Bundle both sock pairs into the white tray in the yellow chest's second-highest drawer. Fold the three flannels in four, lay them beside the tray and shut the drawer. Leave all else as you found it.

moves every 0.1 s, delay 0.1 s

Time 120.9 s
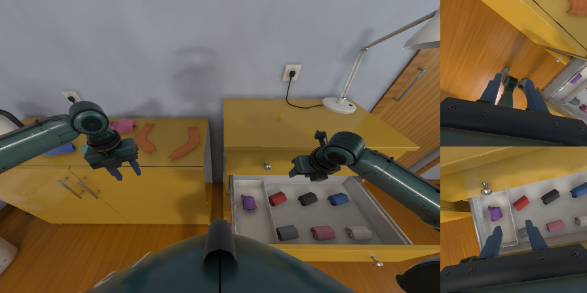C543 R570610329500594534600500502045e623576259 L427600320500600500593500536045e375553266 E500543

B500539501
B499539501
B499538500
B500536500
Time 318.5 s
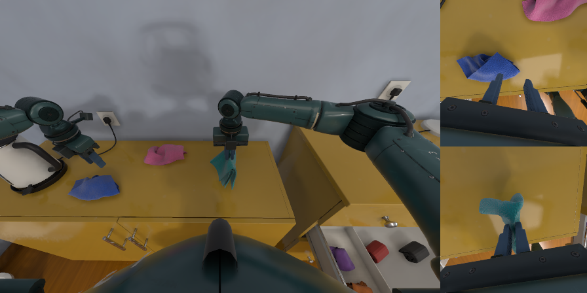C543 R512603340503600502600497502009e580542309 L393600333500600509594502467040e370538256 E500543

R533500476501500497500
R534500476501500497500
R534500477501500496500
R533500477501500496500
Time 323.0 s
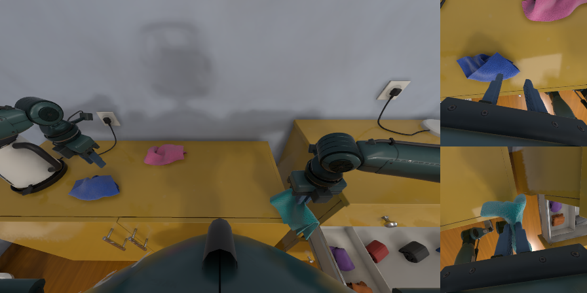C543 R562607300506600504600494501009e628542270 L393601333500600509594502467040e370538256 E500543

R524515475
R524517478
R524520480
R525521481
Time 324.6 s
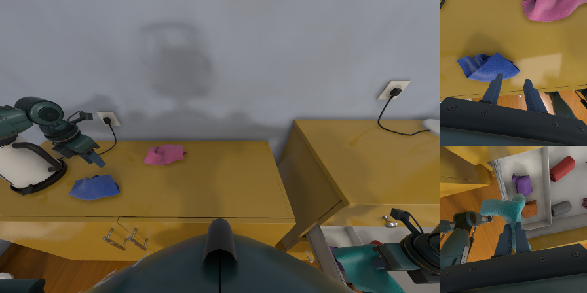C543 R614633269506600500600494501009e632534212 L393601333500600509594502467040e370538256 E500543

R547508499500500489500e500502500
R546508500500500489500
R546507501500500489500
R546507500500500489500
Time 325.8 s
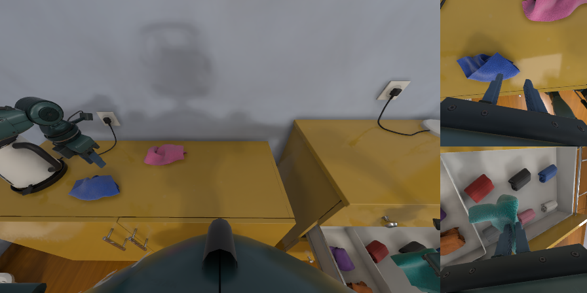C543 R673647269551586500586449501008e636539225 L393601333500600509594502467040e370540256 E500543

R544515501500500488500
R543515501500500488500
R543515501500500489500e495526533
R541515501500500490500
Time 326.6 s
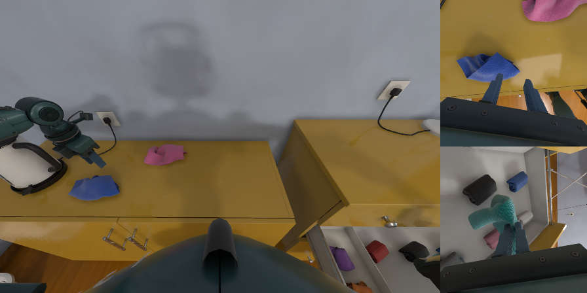C543 R704658270571570500570429501008e633554248 L393601333500600509594502467040e370540256 E500543

hold
hold
R500500500
hold
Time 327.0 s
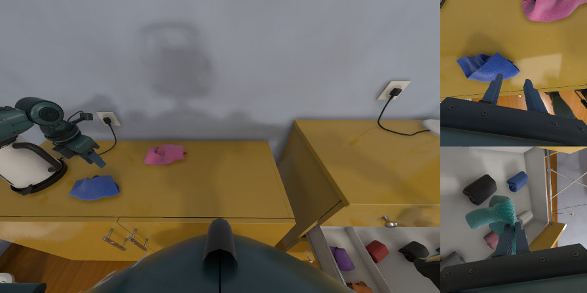C543 R703658270571570500570429501008e634554248 L393601333500600509594502467040e370540256 E500543

hold
hold
hold
hold
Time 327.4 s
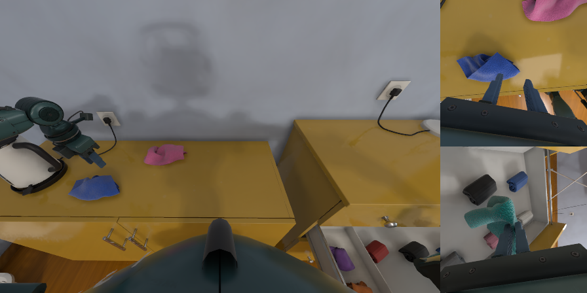C543 R703658270571570500570429501008e634554248 L393601333500600509594502467040e370540256 E500543

hold
hold
hold
hold
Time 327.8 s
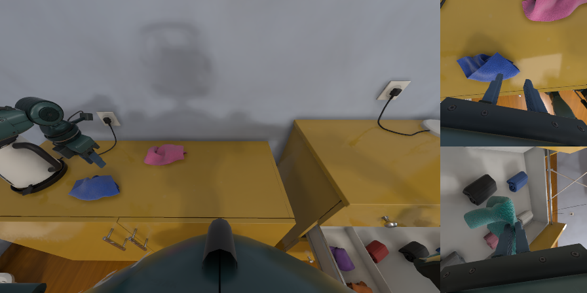C543 R703658270571570500570429501008e634554248 L393601333500600509594502467040e370540256 E500543

hold
hold
hold
hold
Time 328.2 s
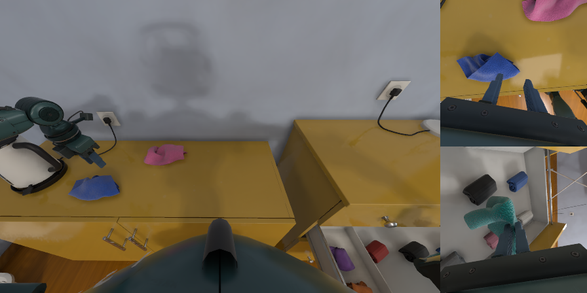C543 R703658270571570500570429501008e634554248 L393601333500600509594502467040e370540256 E500543

hold
hold
hold
hold
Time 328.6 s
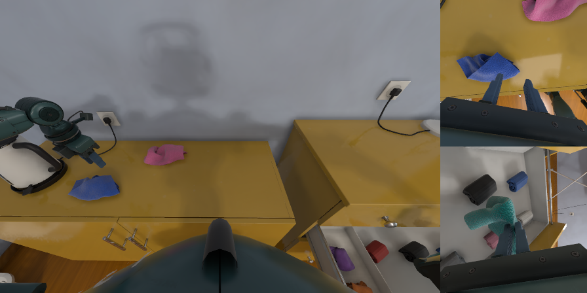C543 R703658270571570500570429501008e634554248 L393601333500600509594502467040e370540256 E500543

hold
hold
hold
hold
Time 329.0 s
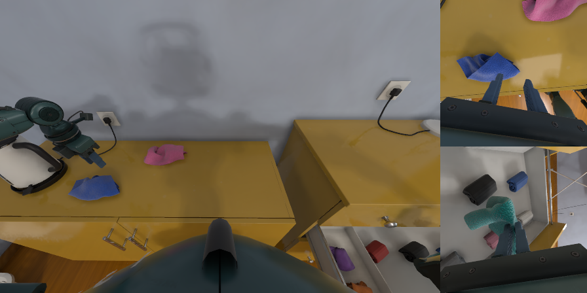C543 R703658270571570500570429501008e634554248 L393601333500600509594502467040e370540256 E500543

hold
hold
hold
R502509500
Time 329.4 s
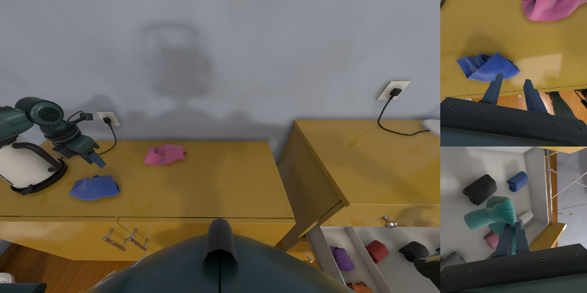C543 R703658270571570500570429501008e634554248 L393601333500600509594502467040e370540256 E500543

R505518500
R506522500
R505521500
R503520500501500500500
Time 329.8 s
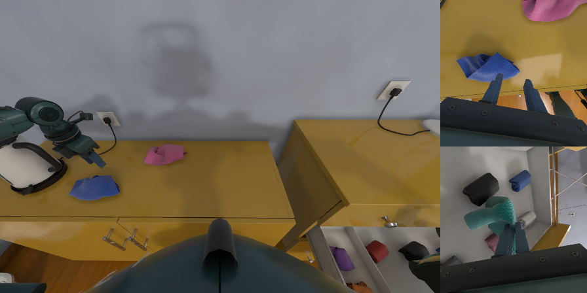C543 R705664270571571500571429501008e631561252 L393601333500600509594502467040e370540256 E500543

R500518500
R494515500500500501500
R488512500500500503500
R484509500500500504500
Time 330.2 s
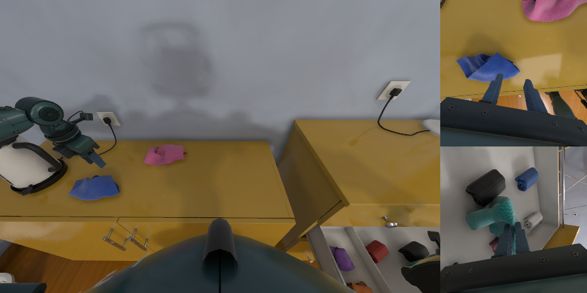C543 R705672270570571501571430500008e627570255 L393601333500600509594502467040e370540256 E500543

R481508500500500504500
R479508501500500504500
R479508501500500505500
R481509500500500505500
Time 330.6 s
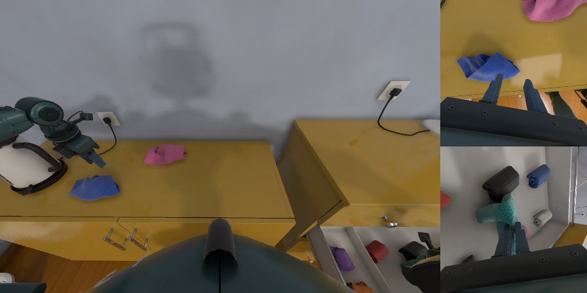C543 R697676270566575501575434501008e628569254 L393601333500600509594502467040e370540256 E500543

R482509500500500504500
R483511500500500505500
R484512499500500505500
R485514499500500505500
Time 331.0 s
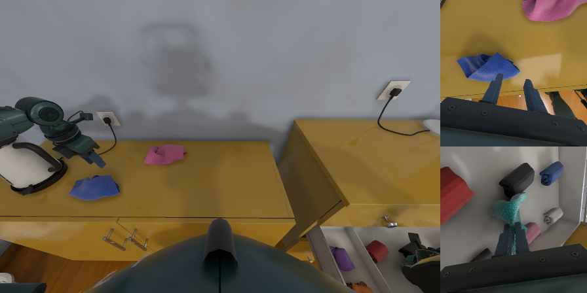C543 R688680270560580501580440501008e628568254 L393601333500600509594502467040e370540256 E500543

R486514500500500506500
R487514501500500506500
R487514500500500505500
R486514500500500505500
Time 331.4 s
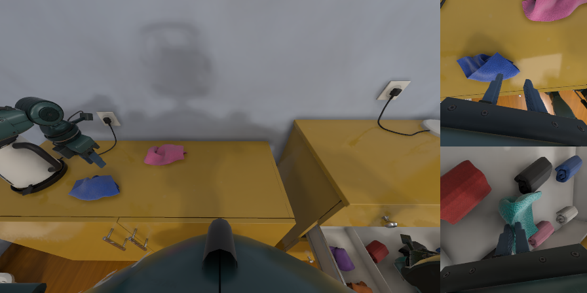C543 R683686270555584501584445501008e627571255 L393601333500600509594502467040e370540256 E500543

R487513500500500505500
R492508500
hold
hold
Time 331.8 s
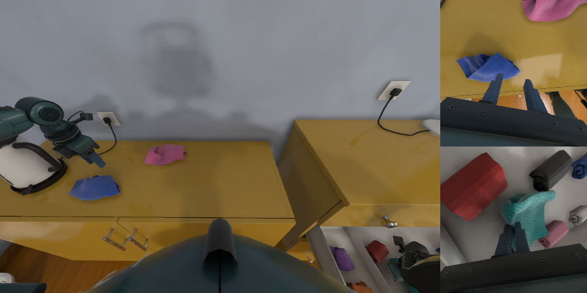C543 R678691270550587501587450501008e625574256 L393601333500600509594502467040e370540256 E500543

hold
R497503500
R494505500
R492506500
R492506499
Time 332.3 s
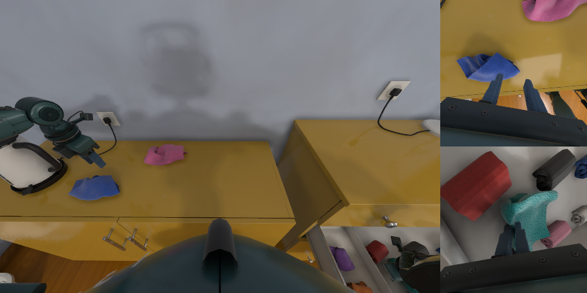C543 R677692270550587501587450501008e625575256 L393601333500600509594502467040e370540256 E500543

R491507500
R492506500
R495504500
hold
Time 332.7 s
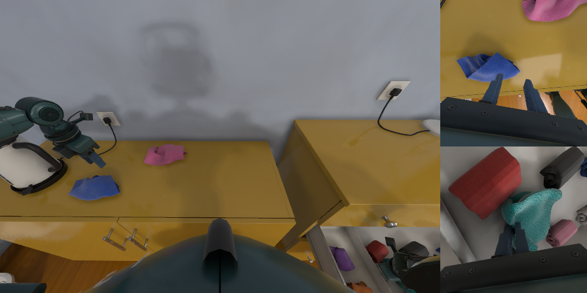C543 R674694270550587501587450501008e624576256 L393601333500600509594502467040e370540256 E500543

hold
hold
R500500500500500500507
hold
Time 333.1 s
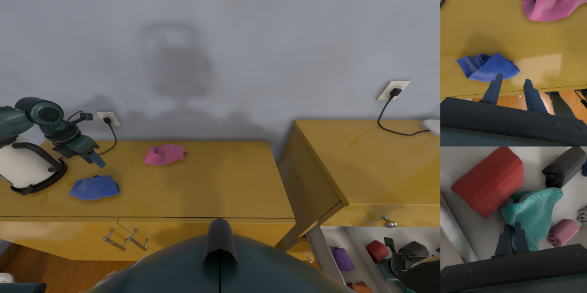C543 R673695270550587501587450501010e624577256 L393601333500600509594502467040e370540256 E500543

hold
hold
R500499500500500500515
R499498500
R497496500
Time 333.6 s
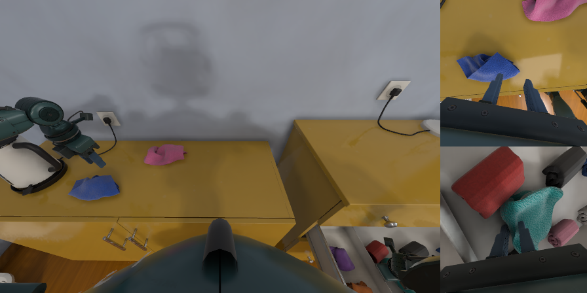C543 R673695270550587501587450501024e624577256 L393601333500600509594502467040e370540256 E500543

R496494500
R494492500
R493490500
R492488501
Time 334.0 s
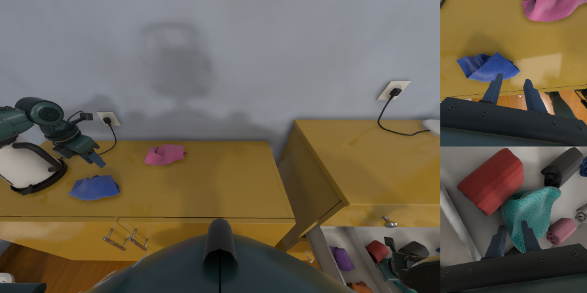C543 R672692270550586501586450501030e626573255 L393601333500600509594502467040e370540256 E500543

R493486501
R495484501500500502500
R495481502500500504500
R496478502500501506500
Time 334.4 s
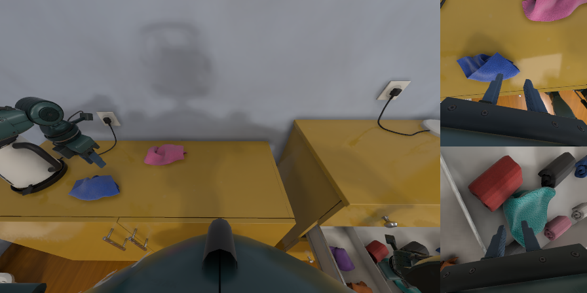C543 R669686270549587501587451501030e629566252 L393601333500600509594502467040e370540256 E500543

R496475503500500506500
R496474504500500506500
R495473504500500507500
R495471503500500507515
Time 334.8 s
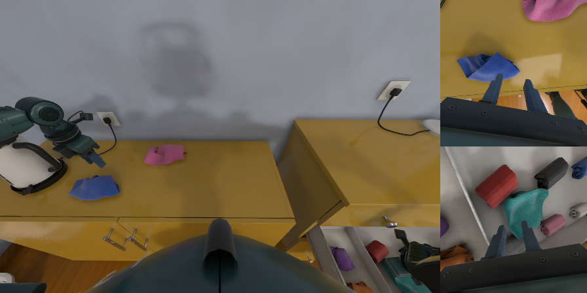C543 R667676272542591500591458501030e634555247 L393601333500600509594502467040e370540256 E500543

R495469503500500508500
R495467503500500508527
R495466503500500508500
R495474501499500507500
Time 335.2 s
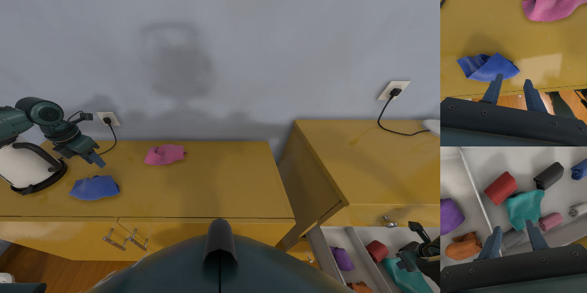C543 R664663273532595501595468500051e636545238 L393601333500600509594502467040e370540256 E500543

R497487501
hold
hold
hold
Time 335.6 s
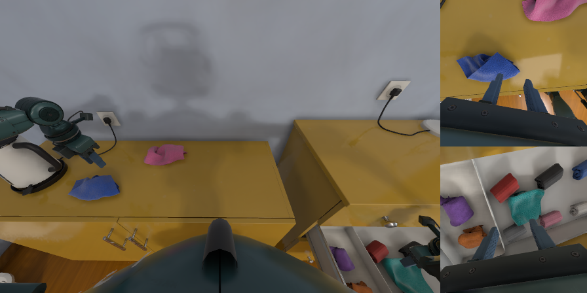C543 R663656274526597500597474501060e636540233 L393601333500600509594502467040e370540256 E500543

hold
R482494498500496503500 L501501501
R462487496499492505500e500491479 L502503502
R453483495499491506500e498490477 L502504502
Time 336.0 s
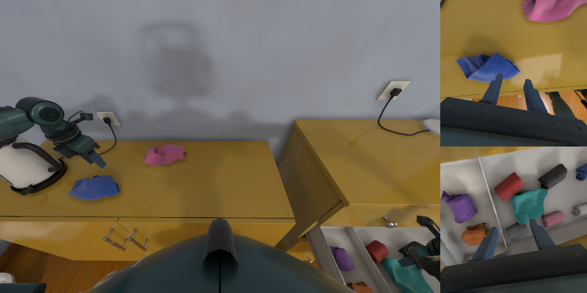C543 R658654273523597500597477505060e636539232 L393601333500600509594502467040e370540256 E500543

R452484496499491507500 L502504502
R454485495499490508500 L502503503
R454485495499490508500 L502504503
R453484495498491507500 L503503502
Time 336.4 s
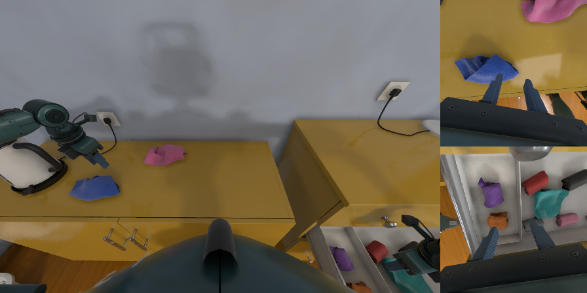C543 R638647271513599502597487519060e635535223 L394603334500600508594502467040e370540258 E500543

R453484496498491507500 L503503502
R454485497499490507500 L503504503
R456485500499490507500 L503505503500499501500
R459484504499489505500 L503505503500497505500
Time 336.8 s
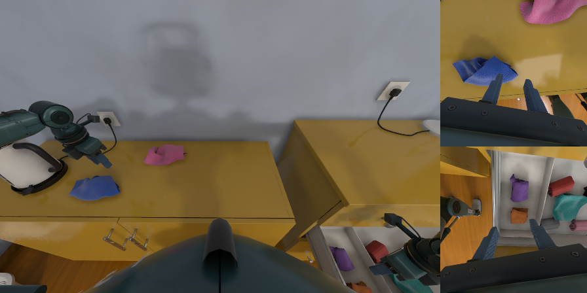C543 R618640269503600501594497533060e634532219 L395605336500600509594502467040e371540259 E500543

R462484509499487502500 L502506503499495509500
R463484513500485500500e502510510 L502506504499494511500
R465485516500485500500 L503507504499494512500e507499517
R465485516500486500500 L503507504499494512500e507498518
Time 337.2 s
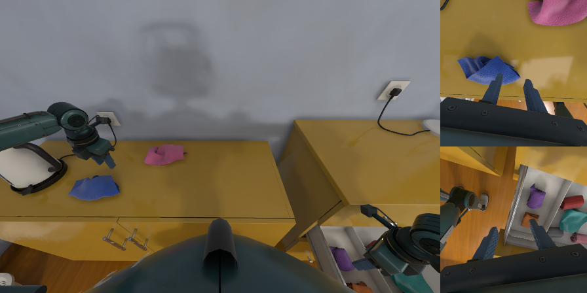C543 R600632274501600500585499553060e635534223 L396607337485599507595517475040e373540265 E500543

R465484516500486501500 L503506504499494512500e509499519
R466485516500485501500 L502507503499494511500e509501519
R466484517500485500500 L502506503499494511500
R467484519500485501500 L501507504500495511500
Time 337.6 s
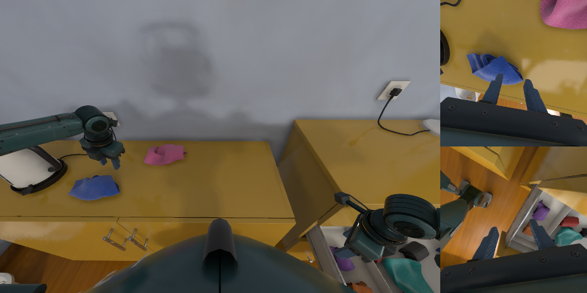C543 R587626280500600500573500568060e636538230 L397610339470595504594531482040e376540272 E500543

R469484520500486503500 L501508504501496511500
R469484521500486503500 L501508503501497511500
R469484521501486503500 L501507502501498511500
R470485521501485503500 L501507503501498510500
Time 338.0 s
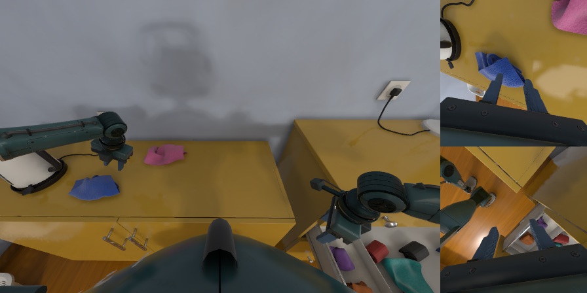C543 R574619288497600500557501582060e635544244 L398613340454589503588546488040e381541278 E500543

R470484521501485503500 L500507503501497510500
R471484521501486503500 L500508503501497510500
R471485520501486504500 L500508503501497510500
R472486520502487508500e490501524 L500507503501498509500
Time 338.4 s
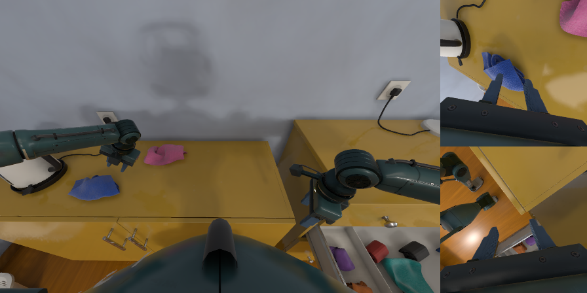C543 R561612297492600501538502593060e632548259 L398616341442581502581558492040e385543284 E500543

R472486519503490512500e495497514 L500507503501498508497
R473486517503491514500 L500507502501498507500
R474486516503491514500 L500507503501498507500
R474486517504491514500 L500507504501498506500
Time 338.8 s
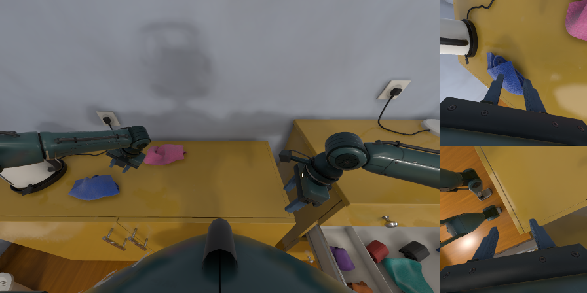C543 R550606304476597502522504597060e629548266 L398619342432574501574567495037e390546289 E500543

R475487517504491514500 L500507504501498506500
R474486517503491515500 L499507503501499507500
R474485516503491515500 L499508503501499507497
R474485516503491514500 L500508503501498507500e513505509
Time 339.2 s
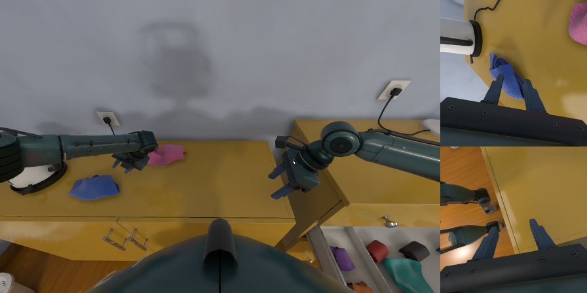C543 R539600311456590501509503600060e627549270 L398622344426567500567574498037e395549293 E500543

R477486515504492513500 L500507503501498506500
R486492509502495508500 L500503502501499503500
R495497503 L500501500
R499499500500500501500
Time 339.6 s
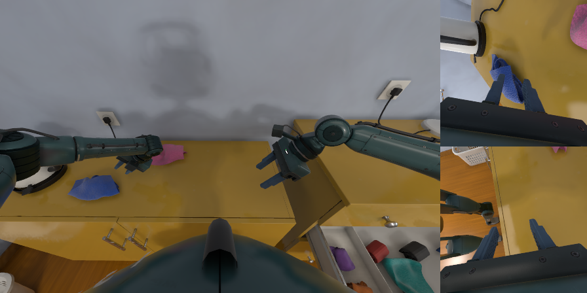C543 R531595316443582499499500600060e625551274 L398624345421562499562579501034e399551296 E500543

R500500500
hold
hold
L494503500500494501506
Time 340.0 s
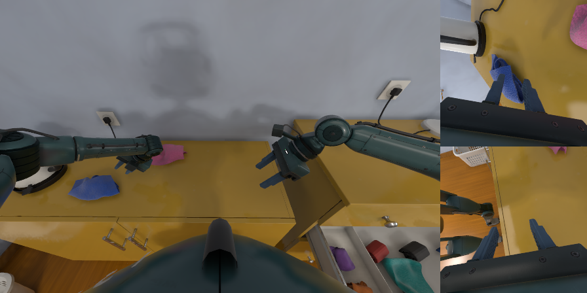C543 R531595316442582500499500600060e625551274 L398624345421562499562579501034e399551296 E500543

L489505500500488502513
L487507500499485502500
L487506500499485502507
L488506500500486502500
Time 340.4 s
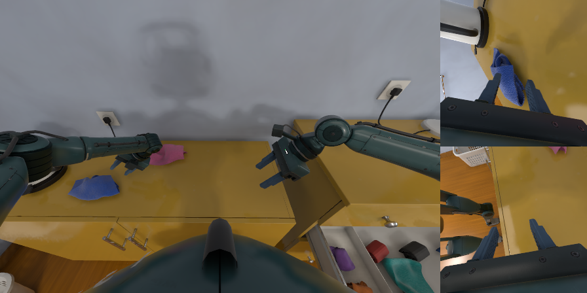C543 R531595316442582500499500600060e625551274 L393626345421560485559580510052e402554297 E500543

L488506500500486502506
L488506499500485502500
L488506498500486502500
L487505497499492501500
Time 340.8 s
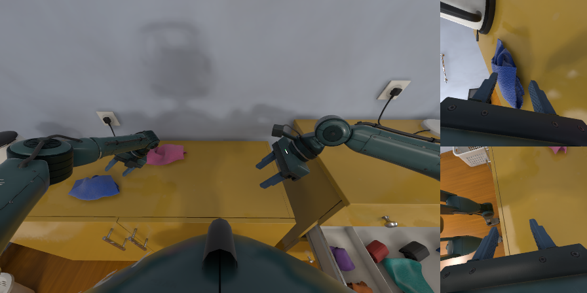C543 R531595316442582500499500600060e625551274 L388629345425557468553582523060e408559299 E500543

L487504496
L487503495500500500500
L488503495
L489502495
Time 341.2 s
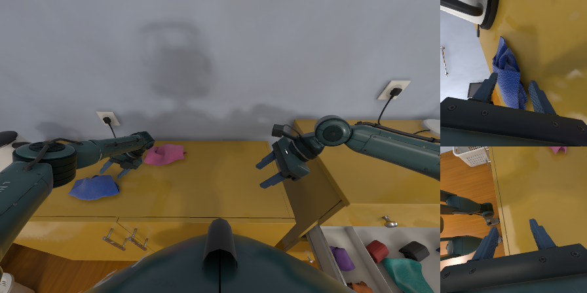C543 R531595316442582500499500600060e625551274 L383630343426557464551582524060e409561299 E500543

L490501495
L490500496
L491500496
L492500496e495495498
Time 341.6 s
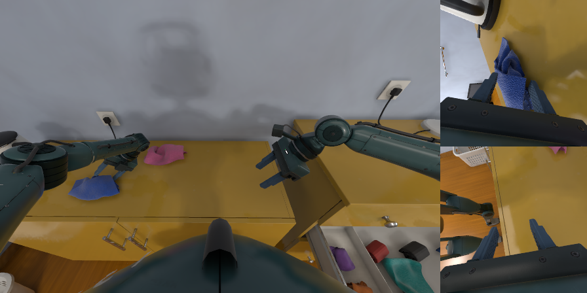C543 R531595316442582500499500600060e625551274 L378631341426557464551582524060e405561297 E500543

L492500496
L494500498
hold
L500500500
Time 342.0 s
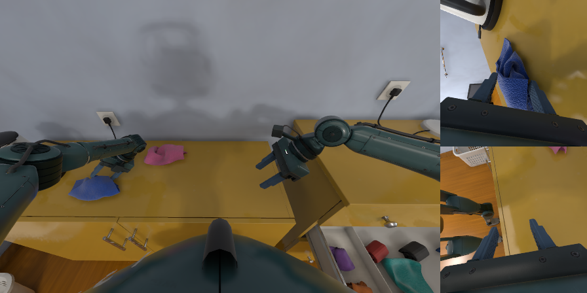C543 R531596316442582500499500600060e625551274 L376631340426557464551582524060e403560296 E500543

hold
L500500499500500500490
hold
L500501500500500500482
hold
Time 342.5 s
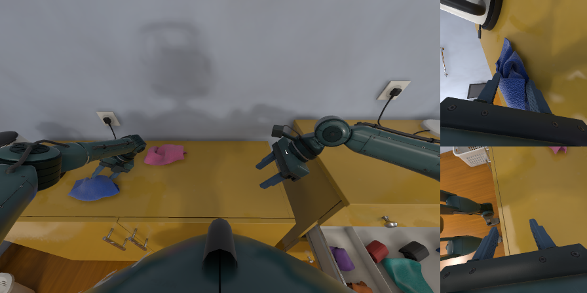C543 R531596316442582500499500600060e625551274 L376631339426557464551582524046e403560296 E500543

L501502501500500500490
hold
L500501500500500500490
L500501500500500500490
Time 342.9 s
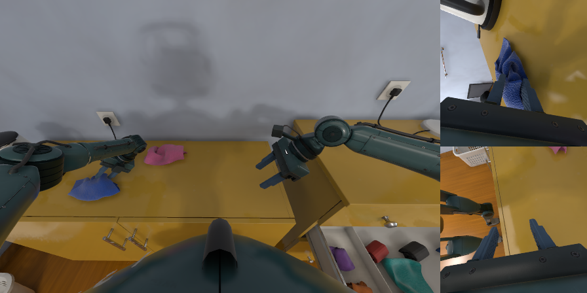C543 R531596316442582500499500600060e625551274 L376632340426557464551582524027e404560296 E500543

L500501500500500500490
L500501500500500500490
L500501500500500500494
L500502500500500500494
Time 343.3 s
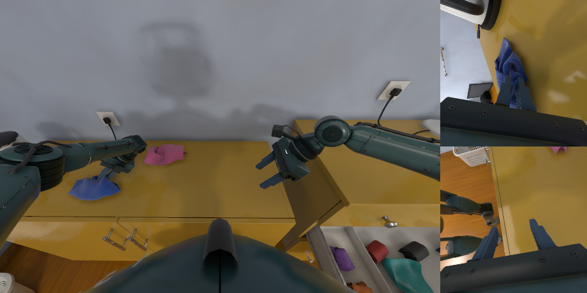C543 R531596316442582500499500600060e625551274 L376632339426557464551582524007e404561296 E500543

hold
hold
hold
L500500500500500500490
hold
